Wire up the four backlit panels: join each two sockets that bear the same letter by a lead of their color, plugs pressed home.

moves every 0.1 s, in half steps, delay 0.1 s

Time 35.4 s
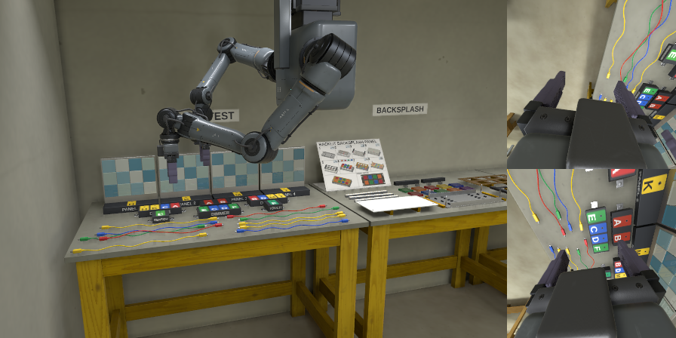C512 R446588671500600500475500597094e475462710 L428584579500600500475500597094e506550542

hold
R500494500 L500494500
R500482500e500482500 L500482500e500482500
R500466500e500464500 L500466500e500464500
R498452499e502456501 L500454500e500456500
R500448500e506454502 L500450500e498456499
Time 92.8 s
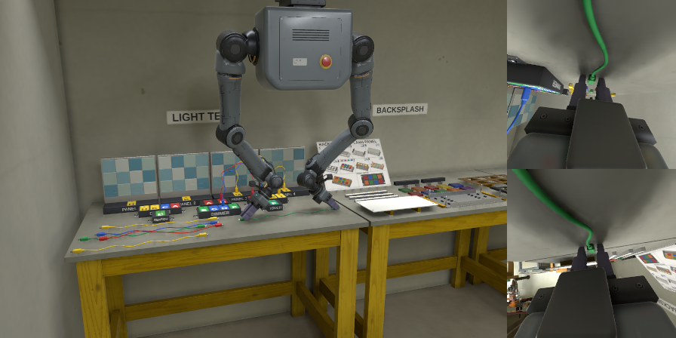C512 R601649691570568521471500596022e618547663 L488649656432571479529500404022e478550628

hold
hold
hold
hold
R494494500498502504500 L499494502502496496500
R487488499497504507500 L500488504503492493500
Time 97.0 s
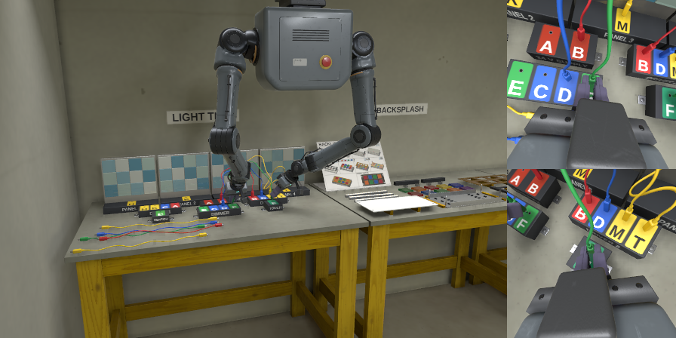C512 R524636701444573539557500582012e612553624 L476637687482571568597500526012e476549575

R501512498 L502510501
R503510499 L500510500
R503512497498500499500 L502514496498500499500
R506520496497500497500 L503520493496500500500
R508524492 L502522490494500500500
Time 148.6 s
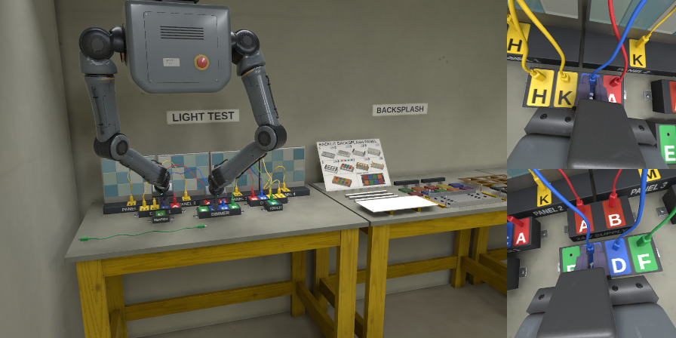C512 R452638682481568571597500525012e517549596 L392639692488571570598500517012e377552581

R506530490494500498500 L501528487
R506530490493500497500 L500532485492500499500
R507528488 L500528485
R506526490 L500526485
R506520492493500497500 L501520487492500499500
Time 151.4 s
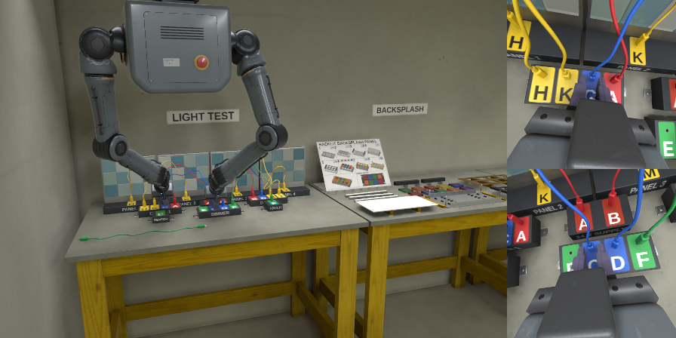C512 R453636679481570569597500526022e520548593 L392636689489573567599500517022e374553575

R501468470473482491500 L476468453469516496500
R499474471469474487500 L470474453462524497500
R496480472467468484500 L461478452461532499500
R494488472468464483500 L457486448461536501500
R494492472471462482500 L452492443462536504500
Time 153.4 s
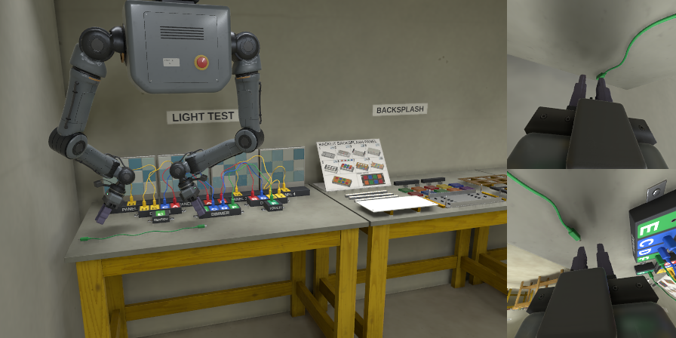C512 R444640642549587503496499600022e492553622 L337640617444578472545501411022e340545570

R496518472502472475500 L465520449489526526500
R498514480503480482500 L475516462492520518500
R499510487503488488500 L486510475495514511500
R499506491502494494500 L493506486498506506500
R499502497501496498500 L498502495499502502500
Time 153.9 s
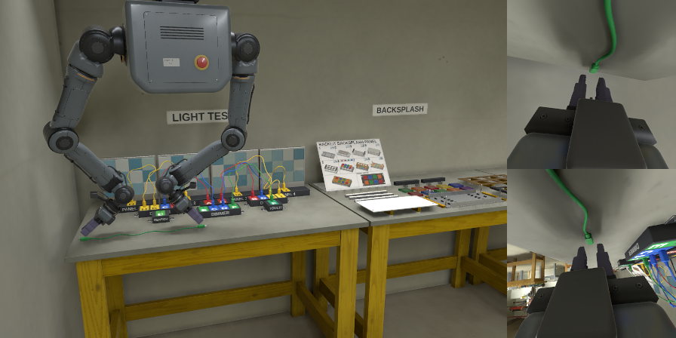C512 R443644636563576516475500597022e481552624 L329644606425563480526500404022e336542574

hold
hold
R501500498
L502502501
R502502501 L501502503500502500500
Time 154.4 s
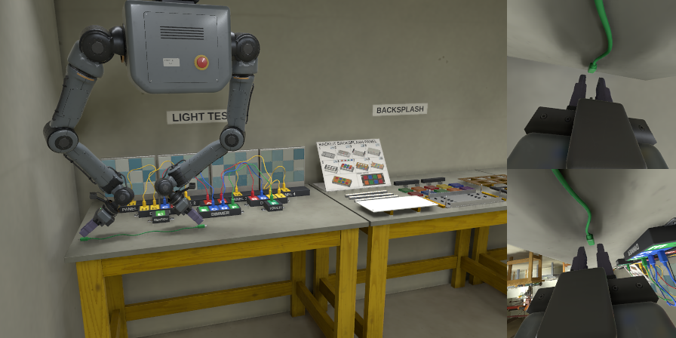C512 R443645636563576517474500596022e481552624 L329644606425563480526500403022e336542574

R502504501500502500500 L500504504500504500500
R500510500 L501510503500506500500
R500516500 L503516503500506500500
R499518502 L501518503500504500500
R499514502 L501516503
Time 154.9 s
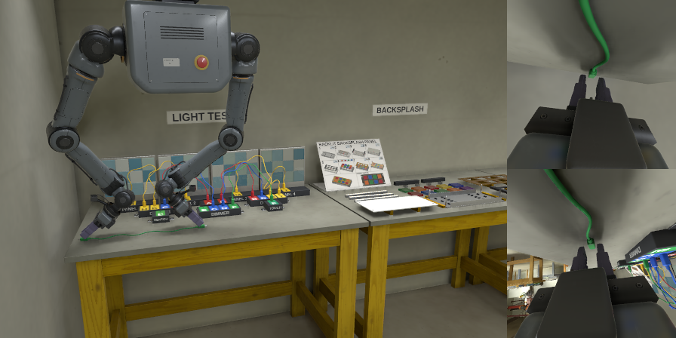C512 R444648636563575517475500597022e478552625 L330647607424563483522500402022e337542577

R498510499 L499510502
R501506498 L500506500
hold
hold
R500500500500500500478 L500500500500500500478
hold
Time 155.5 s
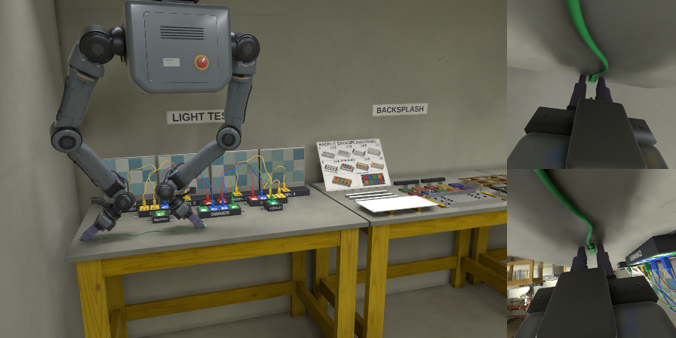C512 R443649636563576517475500597022e477551625 L330649607424563483521500402022e338543578

hold
hold
hold
hold
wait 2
R499496502498504504500 L506494502501498498500
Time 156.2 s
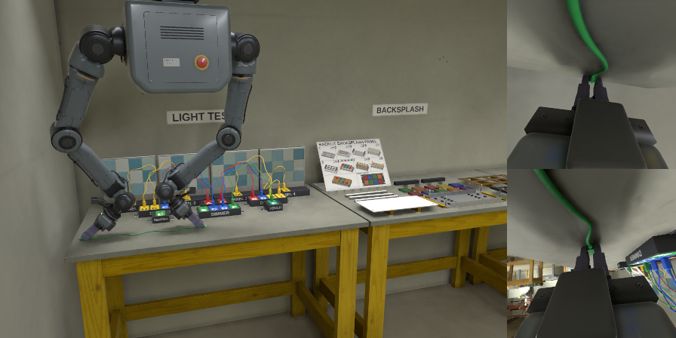C512 R443649636563576517475500597012e477551625 L330649607424563483521500402012e338543578

R500488506497508507500 L510486506501496492500
R500476511497514514500 L520476515503492486500
R498464516496520520500 L527466524506488481500
R500454526498528527500 L540456534507484473500
R500446532500534532500 L548448541508480469500
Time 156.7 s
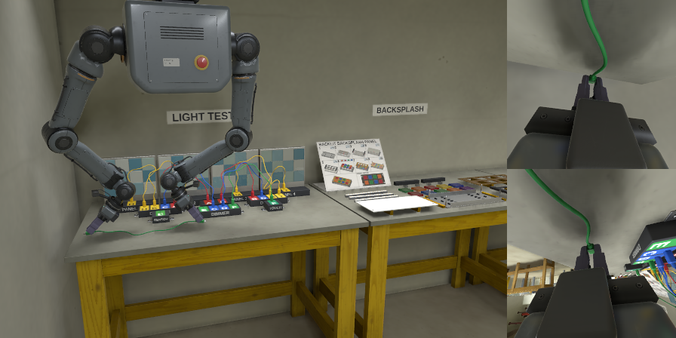C512 R443641640551586504491500600012e491553622 L336641612437575480531500405012e336543569

R501444535501536535500 L552446547514478467500
R502446538503536536500 L556446549516478467500
R499448539504538536500 L557448551516480467500
R498450540509538536500 L560454555516480467500
R501456539512536535500 L561458556518478466500
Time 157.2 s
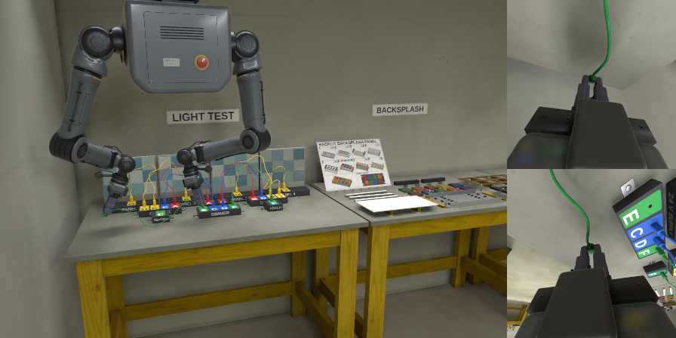C512 R443628650522597494523500597012e503553609 L350628625465592482547500412012e350549559

R503460540514536534500 L560462555519478469500e599522511
R501464539516538535500 L558466554521478470500
R498470540519538534500 L557470556523478471500
R499476539520536530500 L558476554524478473500
R500480537523536529500e575482507 L556482553526478474500
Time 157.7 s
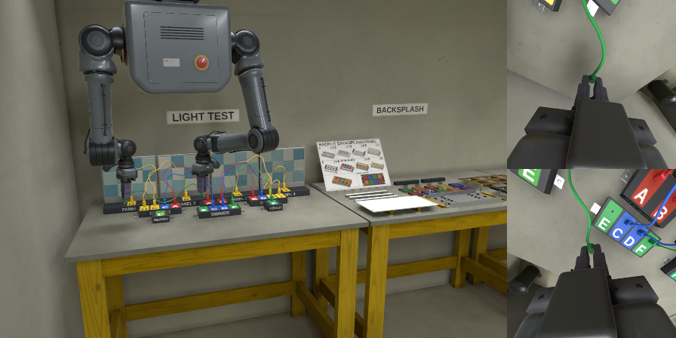C512 R443617661489599507556500583012e510551595 L366618640497600497565500424012e376554561

R499488534525536528500e593476527 L552488552527478472500
R498494532527536528500e585472531 L552494552528478473500
R497502529528538527500e562476523 L548500546530478475500
R498510527529538523500e530488512 L544508540529480477500
R498518525534536518500e498500495 L542516539531480478500
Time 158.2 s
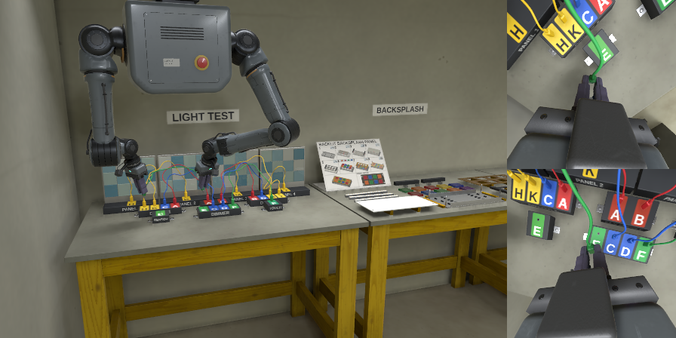C512 R442616671472587541584501555012e530545600 L381617655520594528581500441012e378554556

R498526525534536516500 L539524536533478479500
R496538520533536514500 L533536531532480481500
R494546519530532510500 L530546527528482485500
R495554517522522505500 L522554524521486491500
R496558516512514503500 L518558518513492495500
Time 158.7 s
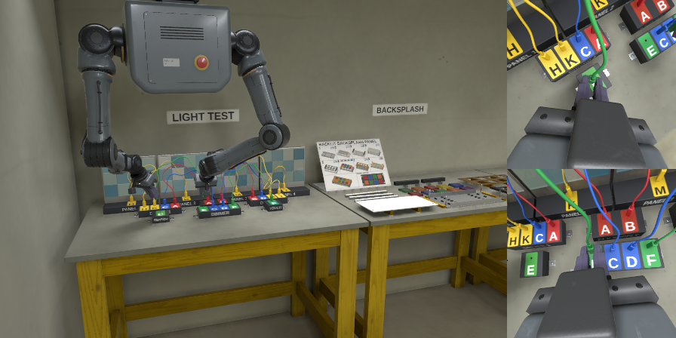C512 R441626677479568571596500528012e517549595 L390627664527579555590500456012e379553551

R496546509506506502500 L513546512
R496530505 L504530506
R499516502 L501514503
hold
hold
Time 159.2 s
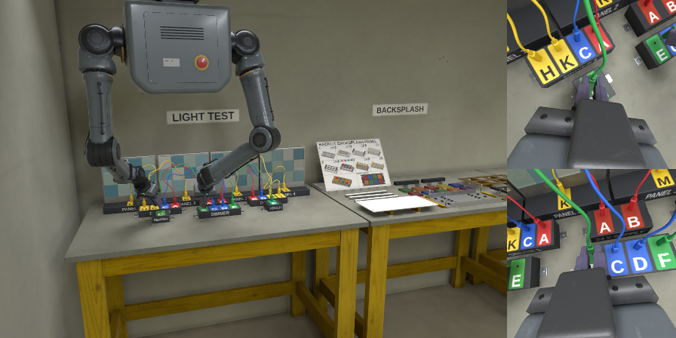C512 R441634679481566573597500525012e512551597 L392634666527578557590500457012e379554554

hold
hold
hold
hold
hold
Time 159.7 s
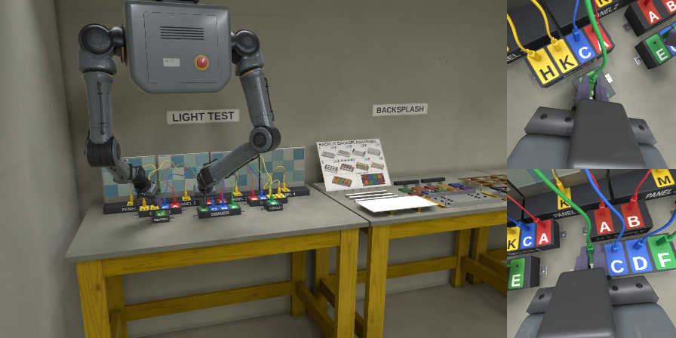C512 R441634679481566573597500525012e512551597 L392634666527578557590500457012e379554554

hold
R498506499 L502506501
R498512499501500498500 L502512501
R498514499 L500514500
R500512500 L500512500
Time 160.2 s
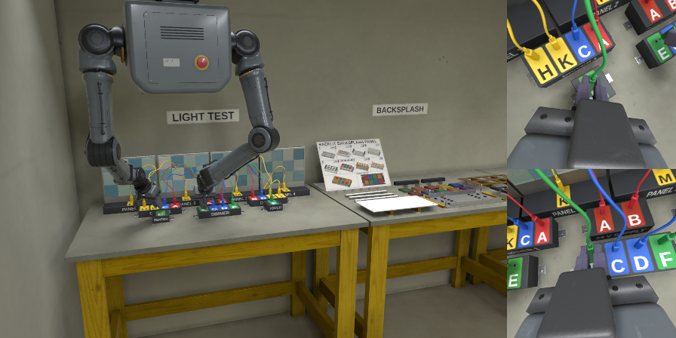C512 R441635679481566573597499526012e511551597 L392636666527578557590500457012e379554554

R500512500 L500512500
R500510500 L499510502
R500510500 L498510499
R501512498 L499514497
R504518495496500498500 L499518493497500501500
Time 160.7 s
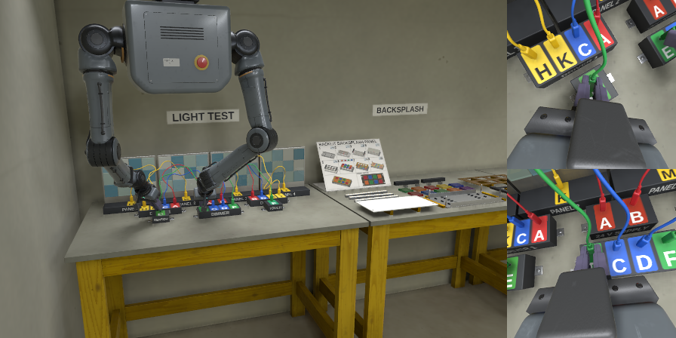C512 R441638679481565573597500526012e509551597 L392639666527577557590500457012e379554556

R505522493 L499522491495500502500
R506526492494500498500 L498528488
R506526490 L497530486495498502500
R506528490493500497500
L498528488
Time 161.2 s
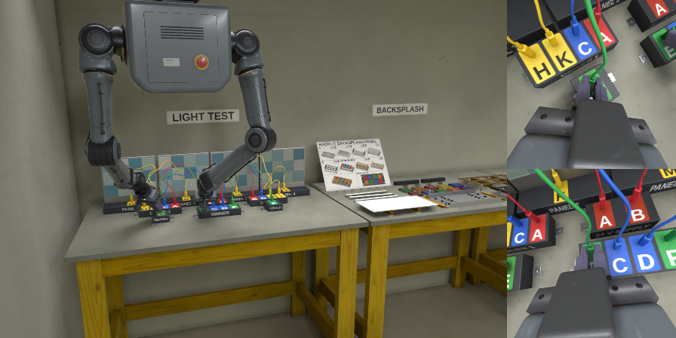C512 R441640679481564574597500525012e508551597 L392640666527577558590500457012e379553556

R506520492493500497500 L497522490
R502514494 L499514493495500502500
R502506496494500498500 L500506496
R500498500498500499500 L501500498497500501500
L500498500
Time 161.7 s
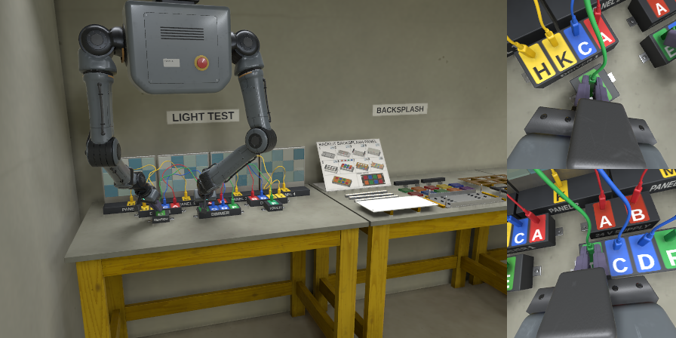C512 R441640679481565574597500525012e508552597 L392640666527577557590500457012e379554556

hold
hold
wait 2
R500498500500500500510 L500498500500500500510
hold
hold
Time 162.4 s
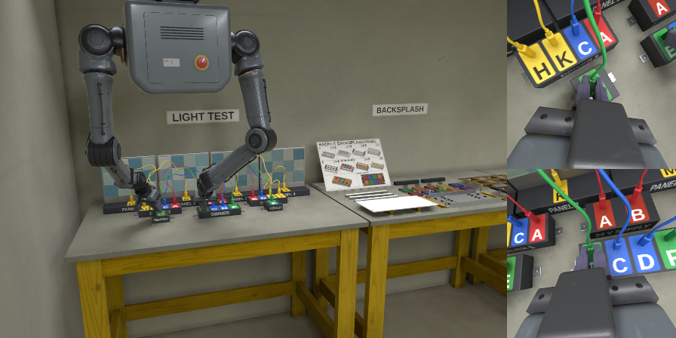C512 R441640679481565573597500525012e508552598 L392640666527578557590500457012e379554557

hold
hold
hold
R501500498 L499500497
R502490496 L498492495
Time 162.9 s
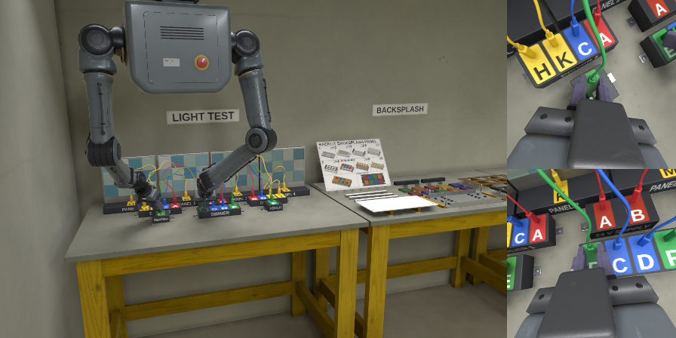C512 R441639679481565573597500525022e508552597 L392639666527578557590500457022e379554556

R502478490498500499500e519496497 L496480490
R505460478493500497500 L491460479495500502500
R507440468486500497500 L486438471487498505500e506494459
R512420455483500495500 L481420457481500509500e507492456
R516406446479500493500 L477408450478500511500
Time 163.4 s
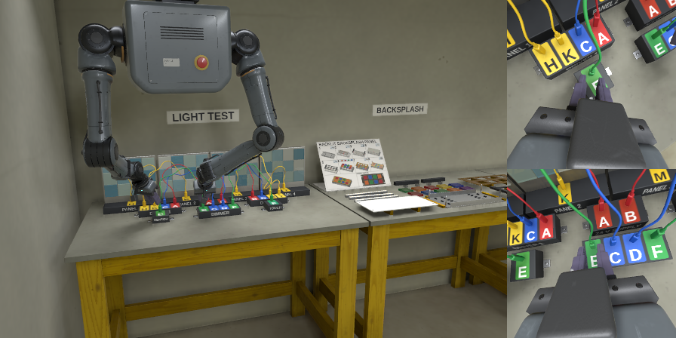C512 R443625671483572567597500525022e518548592 L389626659523583550591500457022e379552547

R514414445478500495500 L475414451479500509500
R511430453480500496500 L479430457482500508500
R507452466489500495500 L485454468490500504500
R505472478496500498500 L489474478495500502500
R503488488 L494488489
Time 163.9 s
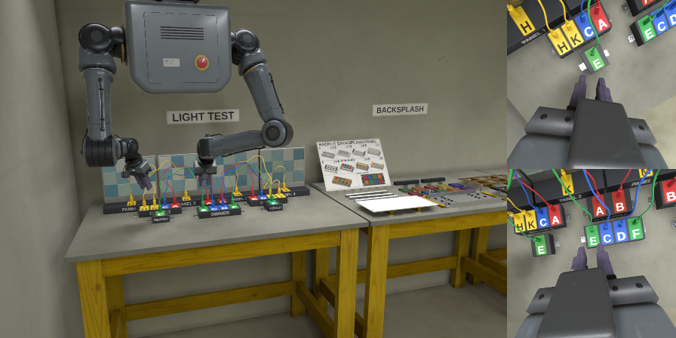C512 R445609660485582556597500526022e522545585 L384609649518590539591500458022e382551541

hold
hold
hold
hold
L500500500
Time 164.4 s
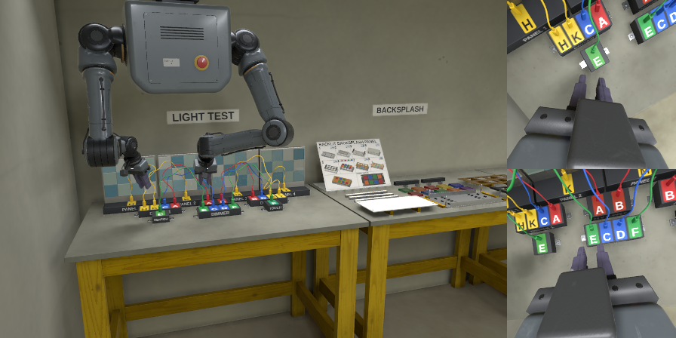C512 R446608660485582556597500525022e523544584 L384608648518590539591500458022e383551541

hold
hold
hold
hold
hold
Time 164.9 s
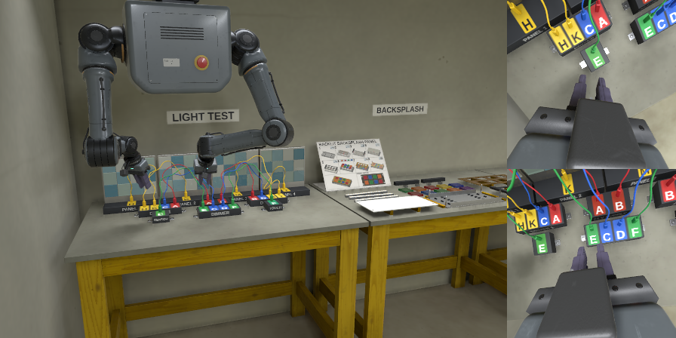C512 R446608660485582556597500525022e523544584 L384608648518590539591500458022e384551541

done
